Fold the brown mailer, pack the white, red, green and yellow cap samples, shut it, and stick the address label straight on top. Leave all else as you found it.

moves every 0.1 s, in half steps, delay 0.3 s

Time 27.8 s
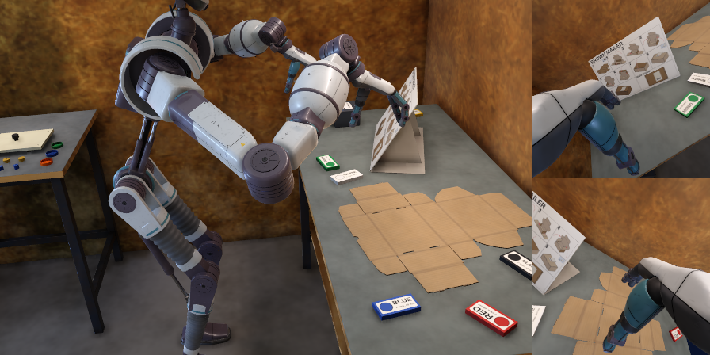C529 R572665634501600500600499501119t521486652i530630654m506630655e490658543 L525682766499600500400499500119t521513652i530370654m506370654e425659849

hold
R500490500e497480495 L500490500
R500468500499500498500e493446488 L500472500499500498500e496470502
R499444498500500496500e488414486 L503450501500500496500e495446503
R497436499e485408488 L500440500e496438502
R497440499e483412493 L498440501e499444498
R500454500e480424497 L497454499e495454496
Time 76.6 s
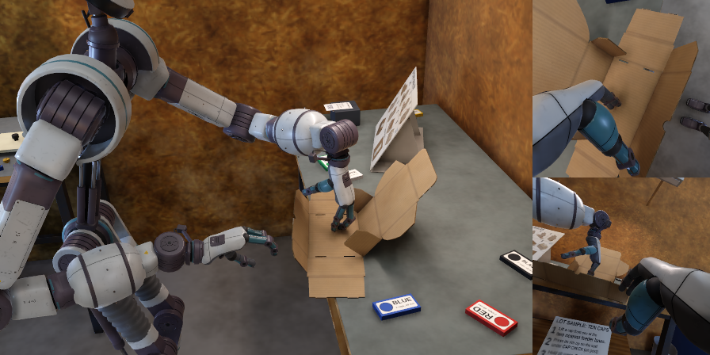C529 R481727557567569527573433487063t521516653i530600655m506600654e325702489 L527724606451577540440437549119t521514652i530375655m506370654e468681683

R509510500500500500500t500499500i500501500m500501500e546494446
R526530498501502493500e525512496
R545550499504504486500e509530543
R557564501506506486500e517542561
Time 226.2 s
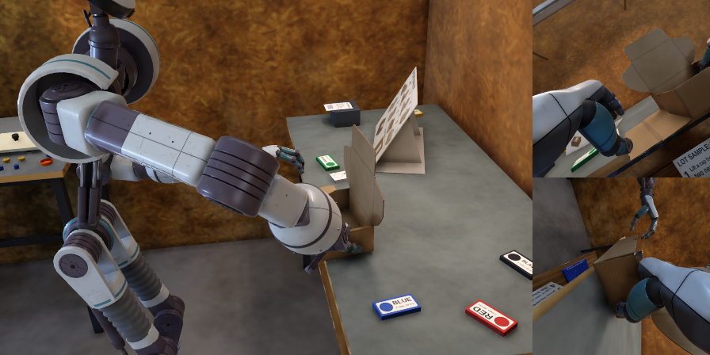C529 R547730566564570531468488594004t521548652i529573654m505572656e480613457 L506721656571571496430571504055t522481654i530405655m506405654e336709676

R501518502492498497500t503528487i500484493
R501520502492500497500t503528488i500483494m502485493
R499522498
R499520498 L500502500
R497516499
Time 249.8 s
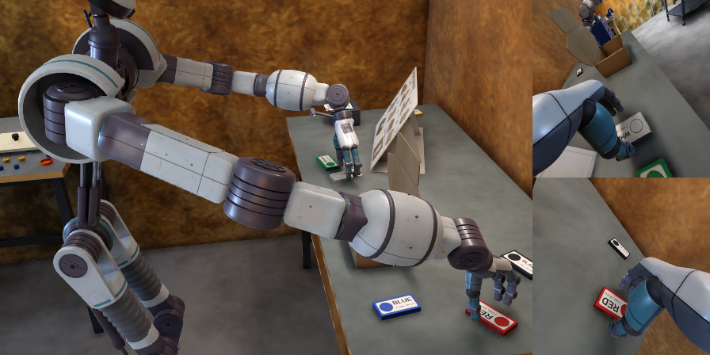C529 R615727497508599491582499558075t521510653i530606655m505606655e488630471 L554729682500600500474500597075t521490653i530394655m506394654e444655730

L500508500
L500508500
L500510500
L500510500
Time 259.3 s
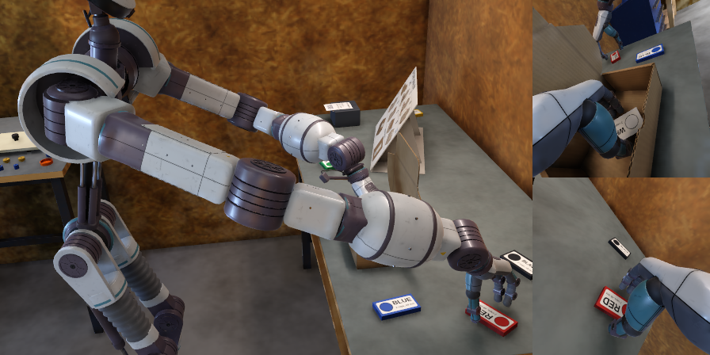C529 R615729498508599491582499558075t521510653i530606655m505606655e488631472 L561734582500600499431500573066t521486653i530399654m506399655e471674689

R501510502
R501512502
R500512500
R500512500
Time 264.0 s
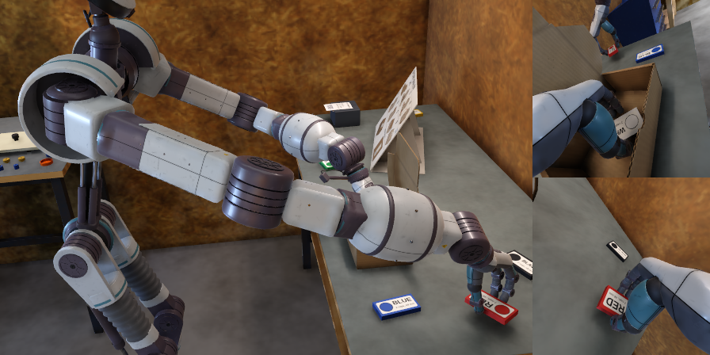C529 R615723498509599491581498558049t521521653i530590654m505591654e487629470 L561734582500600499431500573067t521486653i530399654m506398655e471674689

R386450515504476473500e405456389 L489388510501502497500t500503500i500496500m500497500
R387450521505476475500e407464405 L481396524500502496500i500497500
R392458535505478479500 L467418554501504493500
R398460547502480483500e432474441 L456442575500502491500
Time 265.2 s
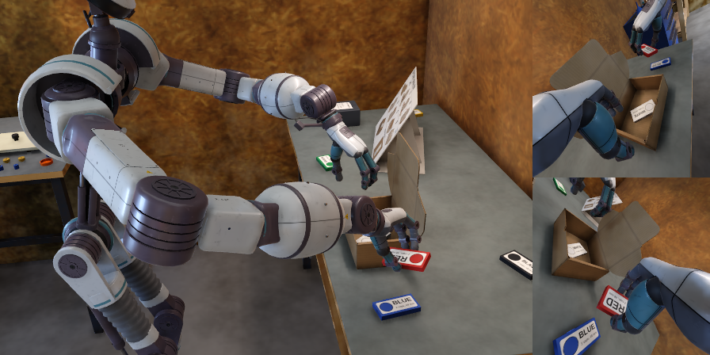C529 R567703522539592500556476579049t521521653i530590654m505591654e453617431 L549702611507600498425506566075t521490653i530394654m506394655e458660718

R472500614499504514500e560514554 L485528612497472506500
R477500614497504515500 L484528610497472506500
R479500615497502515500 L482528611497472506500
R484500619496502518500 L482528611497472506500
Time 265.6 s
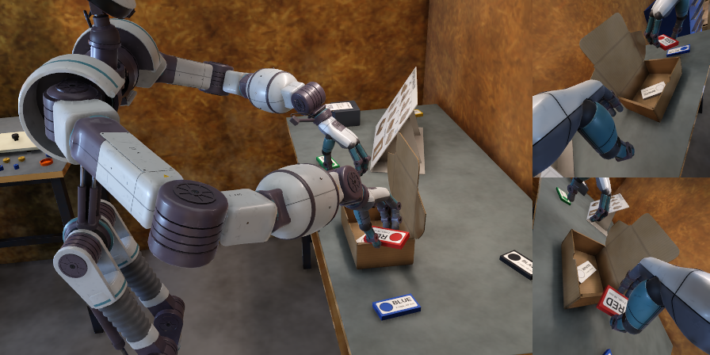C529 R560702545531595498560482578049t522521653i530590654m505591654e460623437 L546706634504600495414506550075t521490653i530394654m506394655e443655731

R499502614496498518500e577496586 L483528613496472505500
R520508602497494520500e576488593 L485526612496470505500
R531526581498490517500e563494584 L485526612497470506500
R525550548e538516559 L486522611498470505500
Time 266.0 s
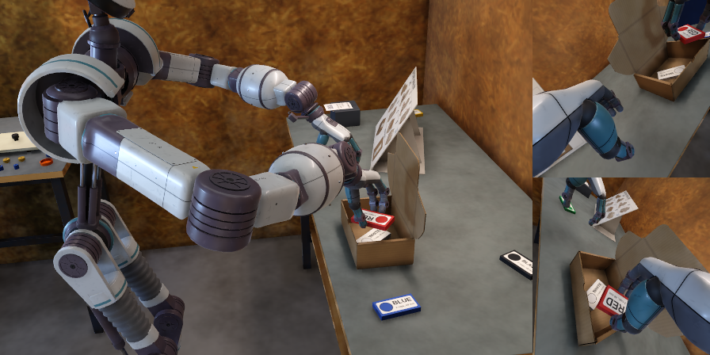C529 R556703568520598495563491577049t522521653i530590654m505591654e473625450 L542712656501600493406503533075t521490653i530394654m506394655e430650740

R512572519500496504500 L487518613498468505500
R502584499 L489512612500466504500
R499576498 L494500609504466503500
R499568498 L501494604507464501500
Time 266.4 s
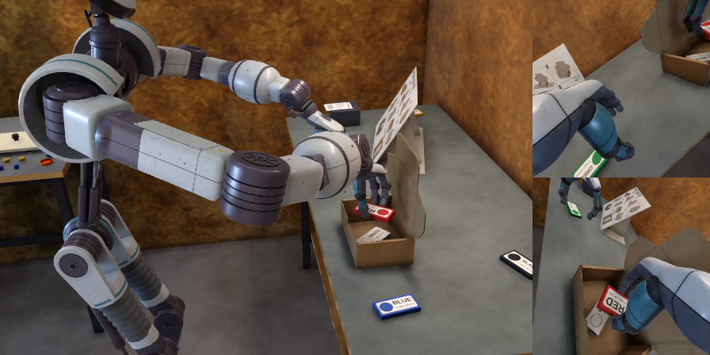C529 R561710582510599494559499581049t522521653i530590654m505591654e486625467 L540717679499600491401500512075t521490653i530394654m506394655e419643746

R500554500e498528510 L509490595512464501500
R500540500e499518507 L512498579513466500500
R500528500t501509499i500494499m500497499e498512505 L511518560513474500500
R499516498t500501500i500499500m500499500 L507544535509484500500e510518493
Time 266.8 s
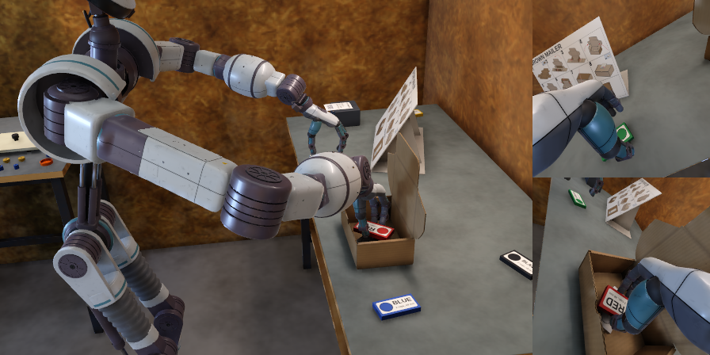C529 R561724582510599494559499581049t522521653i530590654m505591654e486634470 L539717700500600492401499488075t521490653i530394654m506394655e412637750

Rt500499500i500501500m500501500 L505558513e513522491
R500502500 L503560501
Rt500499500i500501500m500501500 L499546498
Ri500501500m500501500 L499524498
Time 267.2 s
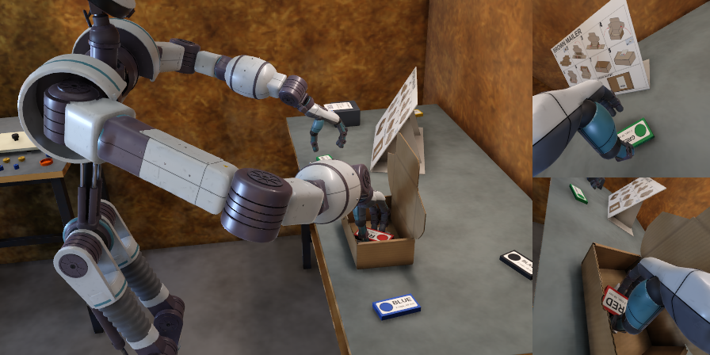C529 R561729582510599494559498581050t522520653i530590654m505591654e486636471 L541721711500600499404500472075t521490653i530394654m506394655e412638750

Rt500497500i500505500m500504500
Rt500493500i500512500m500509500
Rt500494500i500513500
Rt500498500i500511500
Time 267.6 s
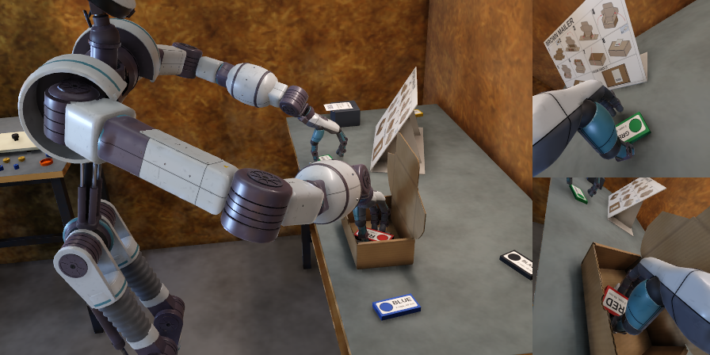C529 R561729582510599494559498581053t522518653i530591654m505593654e486636471 L541729711500600499404500472075t521490653i530394654m506394655e413642748

Rt500501500i500507500
L500502500
Ri500501500 L500506500
Ri500499500 L500508500
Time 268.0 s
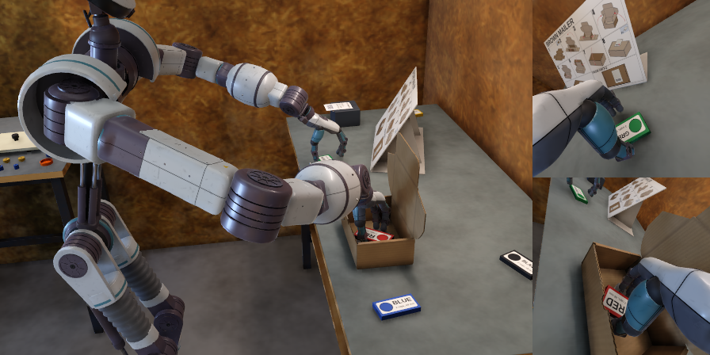C529 R561729582510599494559498581069t522513653i530604654m505601654e486637471 L541729711500600500404500472075t521490653i530394654m506394655e413642748

Ri500496500 L500510500
Ri500495500 L498508501
L497508499
Ri500497500 L498508501
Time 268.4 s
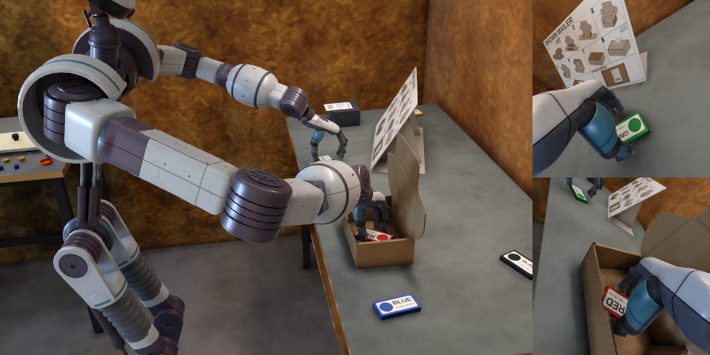C529 R561729582510599494559498581069t522514653i530606654m505601654e486637471 L541730711500600500404500472075t521490653i530394654m506394655e413642748

Ri500497500 L500512500
Ri500499500 L500512500
L500512500
L500510500
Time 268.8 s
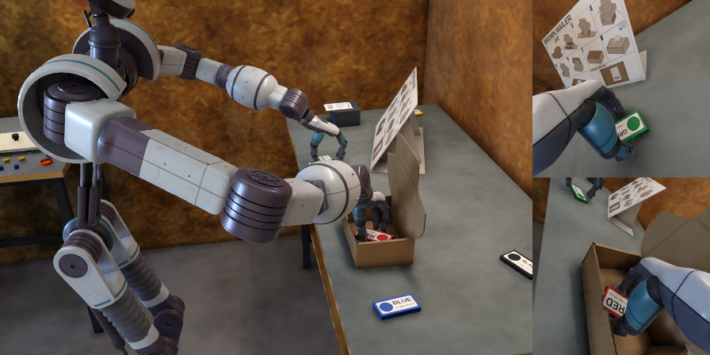C529 R561729582510599494559498581067t522514653i530602654m505601654e486637471 L541732711500600500404500472075t521490653i530394654m506394655e413643748

L500512500
L502512499
L500512500
Ri500500501 L500512500
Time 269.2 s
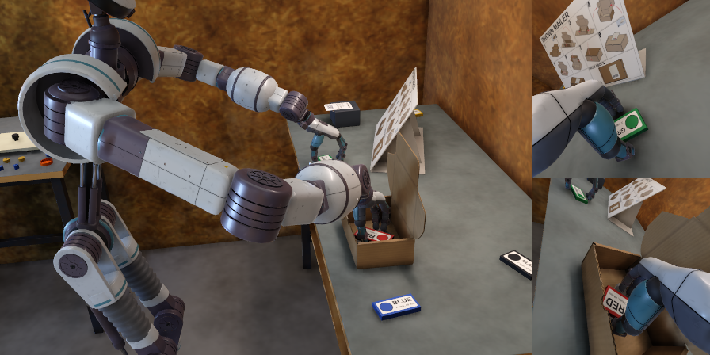C529 R561729582510599494559498581067t522514653i530601654m505601654e486637471 L541734711500600500404500472075t521490653i530394654m506394655e414644747

L500500500m500499500
hold
Lm500499500
Ri500500499
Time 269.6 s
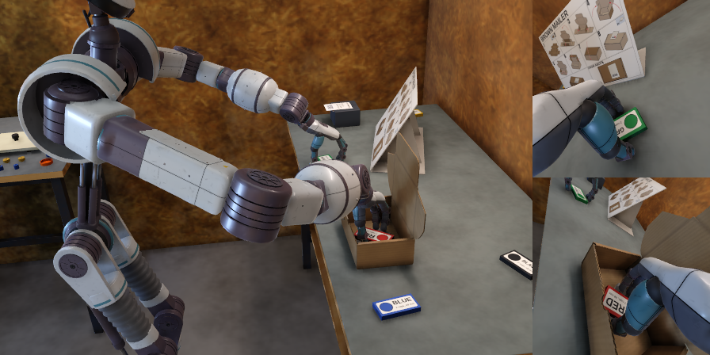C529 R561729582510599494559498581067t522514653i530601655m505601654e486636471 L541735711500600500404500472076t521490653i530394654m506395655e414645747

Ri500501499
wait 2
L500498500
Lt500497500i500503500m500503500
L500498500t500495500i500505500m500505500
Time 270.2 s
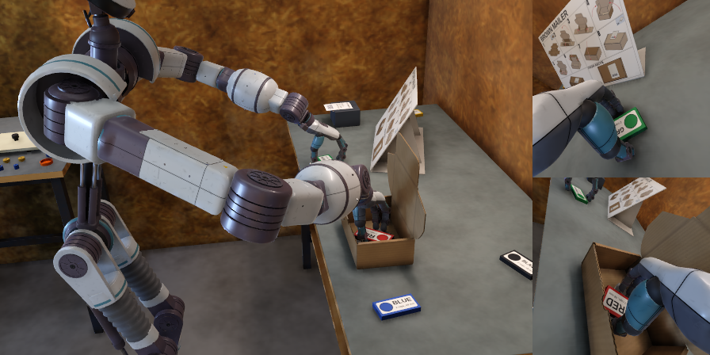C529 R561729582510599494559498581067t522514653i530601654m505601654e486637471 L541735711500600500404500472076t521491653i530394654m506394654e414645747

Li500505500m500505500
Lt500496500i500505500m500505500
Lt500496500i500505500m500505500
Lt500496500i500505500m500505500
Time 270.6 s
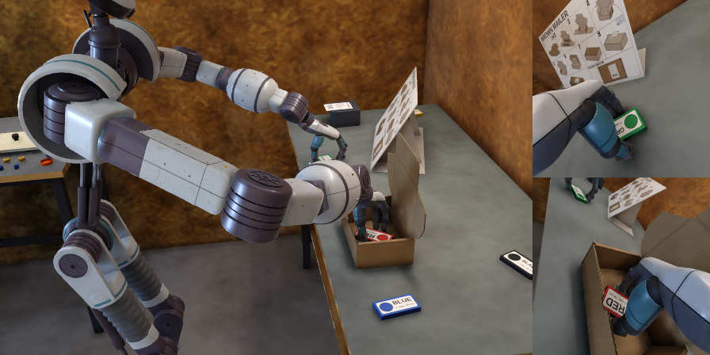C529 R561729582510599494559498581067t522514653i530601654m505601654e486637471 L541735711500600500404500472070t521487653i530398654m506397655e414645747

Ri500500501 Lt500496500i500505500m500505500
Lt500496500i500505500m500505500
Lt500496500i500505500m500505500
Lt500496500i500505500m500505500
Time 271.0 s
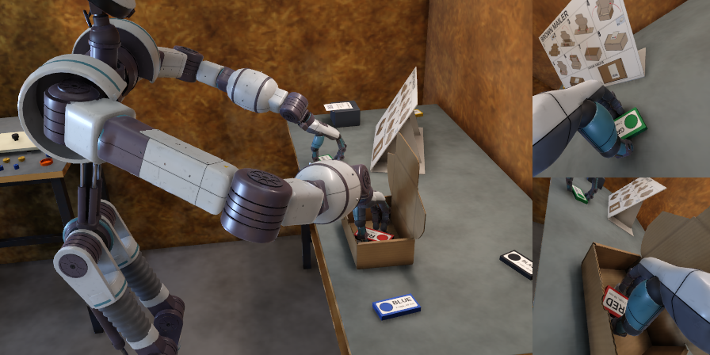C529 R561729582510599494559498581067t522514653i530601654m505601654e486637471 L541735711500600500404500472060t521483653i530403654m506403655e414645747

Lt500501500i500501500m500505500
Lt500499500m500501500
Ri500501499 Lt500493499i500503499m500501499
Lt501486498i500507499m500502499
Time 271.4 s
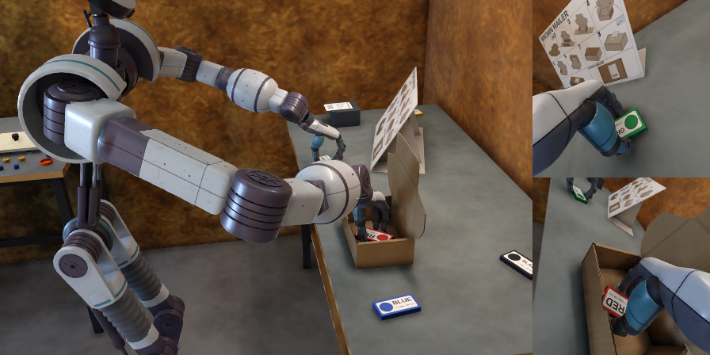C529 R561729582510599494559498581067t522514653i530601655m505601654e486636471 L541735711500600500404500472052t521480653i530408655m506408655e414645747

L500498500t501484498i500509499m500504499
L500496500t501486498
L500488500t501486498i500510498m500506498
L500480500
L501466502m500506499
L500456500
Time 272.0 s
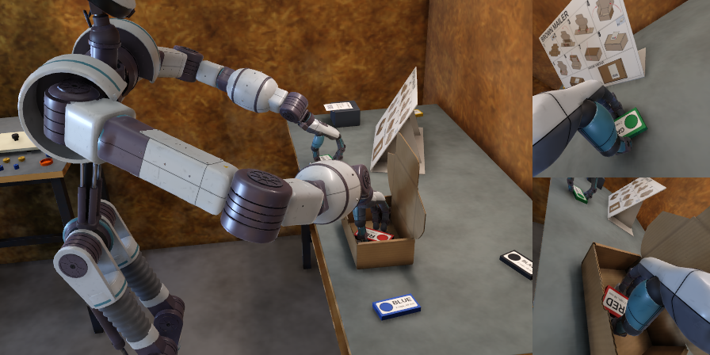C529 R561729582510599494559498581067t522514653i530602654m505601654e486637471 L541735711500600500404500472049t521478653i530409655m506408655e414645747

Ri500499500 L500456500
L499474498
hold
hold
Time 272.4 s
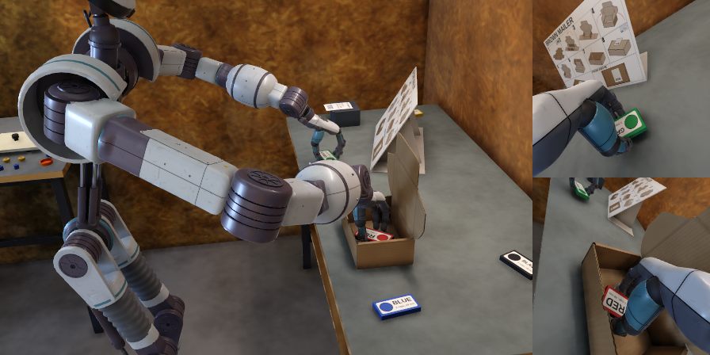C529 R561729582510599494559498581067t522514653i530602654m505601654e486637471 L541729711501600500404500472048t521478653i530410654m506409654e413642748

hold
Ri500500501 L501500502t500491499i500506499m500503499
L505500504500502500500t500499500i500501500m500501500
L506500508500504500500t500501500i500499500m500499500
Ri500501500 L509502509500504500500
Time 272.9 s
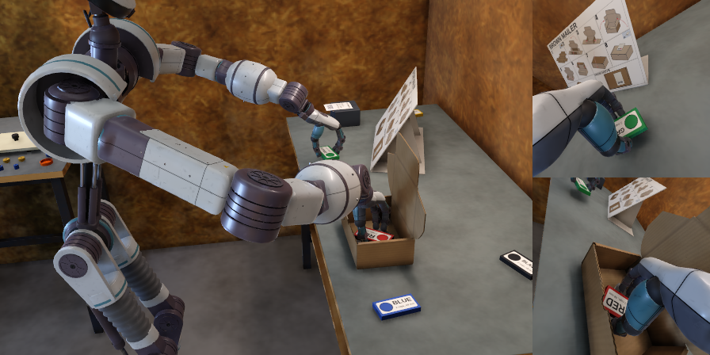C529 R561729582510599494559498581066t522514653i530601654m505601654e486637471 L541725711500600500404500472048t522478653i530410654m506409655e413640749

L510500511500504500500t501500500i500499500m500499500
L510500511500504500500t500501500i500499500m500499500
L507500510t500504500i500496500m500495500
L507502510500504500500t500507500i500490500m500491500
